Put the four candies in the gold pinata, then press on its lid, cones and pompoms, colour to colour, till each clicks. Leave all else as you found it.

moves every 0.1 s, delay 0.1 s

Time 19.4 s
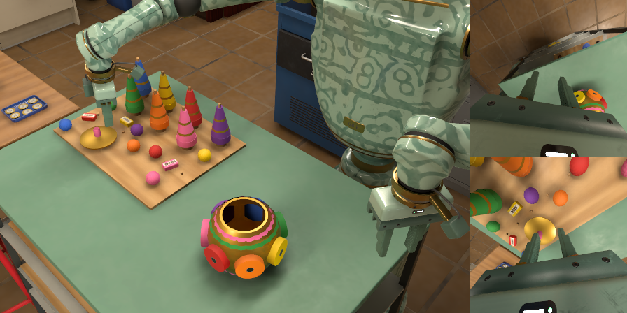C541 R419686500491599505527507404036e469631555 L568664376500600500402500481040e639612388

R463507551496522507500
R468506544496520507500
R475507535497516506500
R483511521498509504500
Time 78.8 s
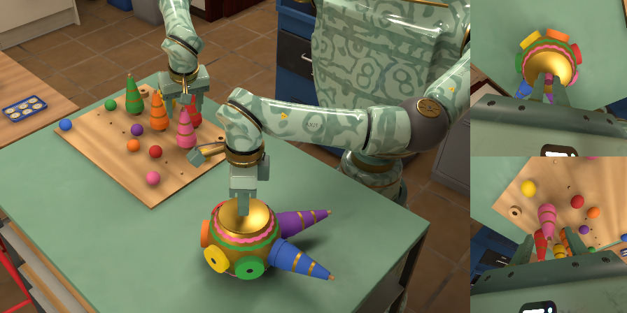C541 R470680496491597524406500465062e468623556 L506674409500600499504501600016e578625411

hold
hold
R500508501500500500497
R500518501
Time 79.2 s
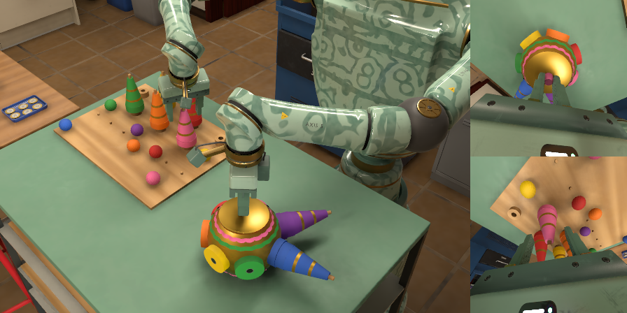C541 R470682496491597524406500465062e468623556 L506675409500600499504501600016e578625411

R500524501500500500497
R500526501500500500497
R500523501500500500497
R500518500500500501497
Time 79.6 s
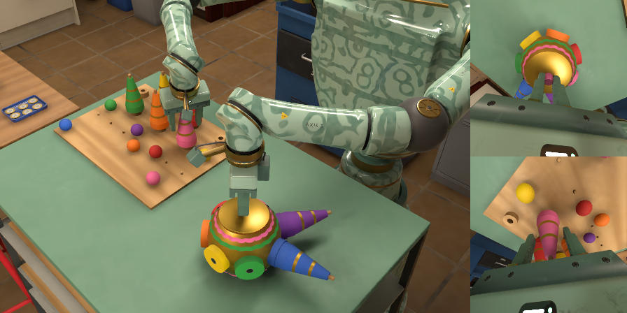C541 R470691497491597524406500465056e469629555 L506675409500600499504501600016e578625411

R500510500500500501497
R500502500500500500497
R500499500499500500497
R500499501499500500497
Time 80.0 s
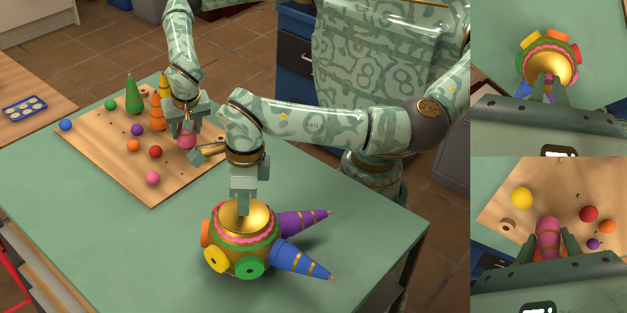C541 R470696497491596525406500465050e469632555 L506675409500600500504500600016e578625411

R500500501500500500497
R501500500500500500497
R501498500
R500487500500500500497
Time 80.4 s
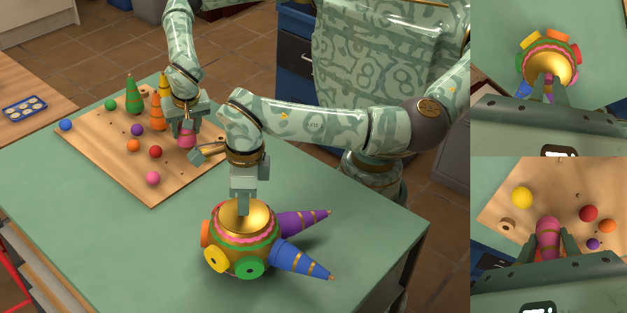C541 R470696497491597524406500465046e469632555 L506675409500600499504501600016e578625411

R500475499
R503473497498501501497
R506477494495502503500
R511487486489505506500
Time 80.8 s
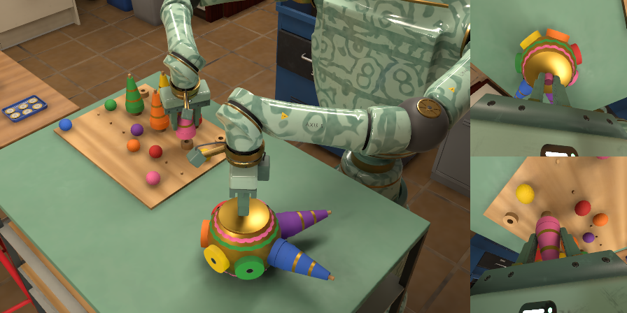C541 R470689496490597524406499465045e469627556 L506675409500600500504500600016e578625411

R517497477483508509500
R522503471478510510500
R525505468475511510500
R526506467474510508500
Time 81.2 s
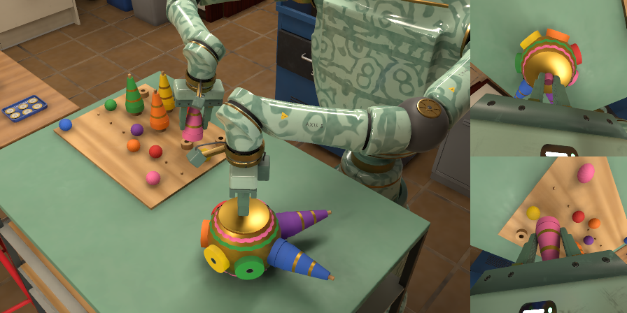C541 R477686487480598501404480478045e469628557 L506675409500600500504501600016e578625411

R528507466473509506500
R529508465472508504500
R530508466471507503500
R532507468470506501500
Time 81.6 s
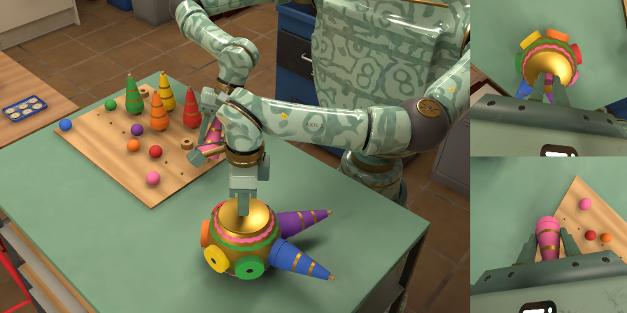C541 R489689472469589467405468503045e471638554 L506675409500600499504501600016e578625411

R533506469470505499500
R533506472470504498500
R533506476470503497500
R532505479471501496500
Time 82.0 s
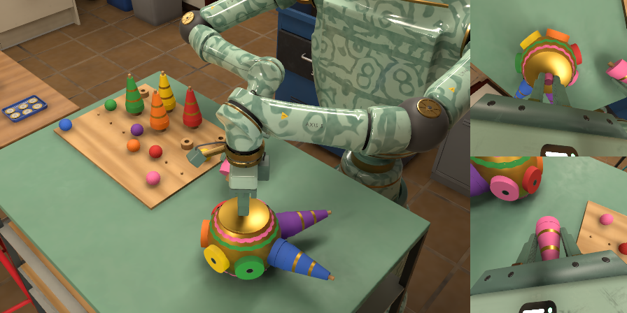C541 R502691459465568435406475524045e477653552 L506675409500600499504501600016e578625411

R532504482471500496500
R528504485474499497500
R524504487478499497500
R514502486485499498500
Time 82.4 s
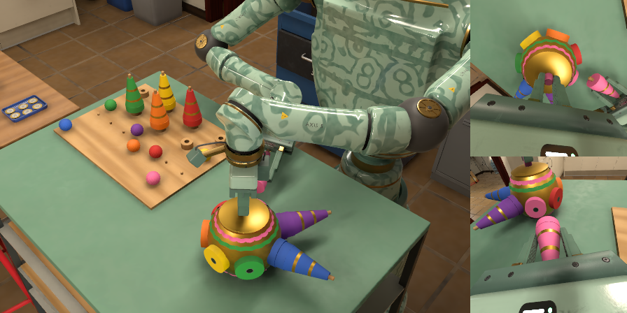C541 R515693451467538413406493533045e486666553 L506675409500600499504501600016e578625411

R505501486493499499500
R500501491
R499501497
hold
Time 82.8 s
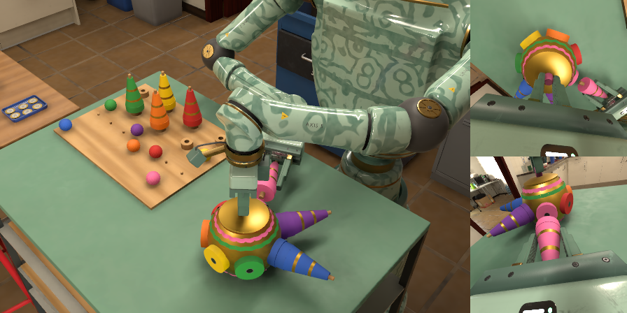C541 R519693446469526409405500532045e489670551 L506675409500600499504501600016e578625411

hold
R498499494499500500500 L501505501
R495499488 L501507501
R495499486 L501509500
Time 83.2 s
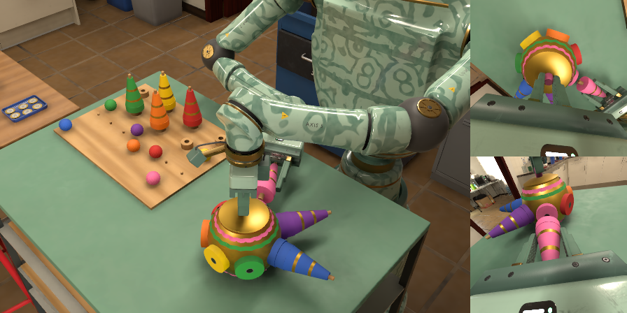C541 R518693444469525408405500532045e489670550 L506675409500600499504501600016e578625411

R496499487 L501511501
R495500488e497496489
R495499488 L501511501
R496500489
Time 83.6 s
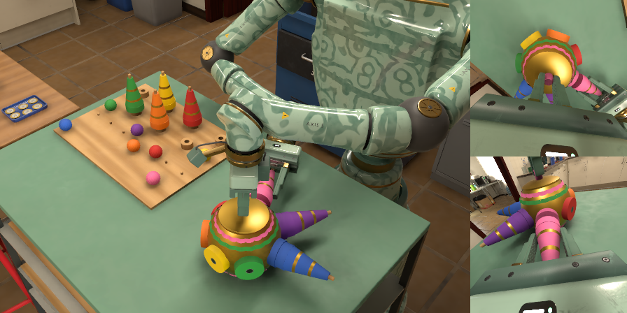C541 R516693439469525408405500532045e489669546 L506675409499600499504501600016e578625411

R496500490
R496500491 L502511502
R497499491 L502511504
R496499490
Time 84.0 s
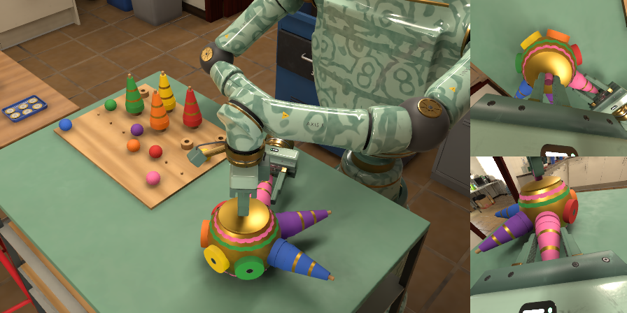C541 R515693435469525408405500532046e488669543 L506675409499600499504501600016e578625411

R495499488
R495499489
R495499489499500501507
hold
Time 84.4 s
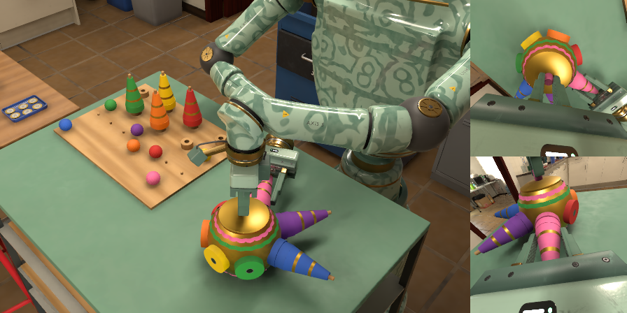C541 R515693434469526409405500532046e489668542 L506675409499600498503502600016e578625411

R496499490
R496499490499500500500
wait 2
R498499495 L501509503
R499499500 L501508502
R500499500 L501508501
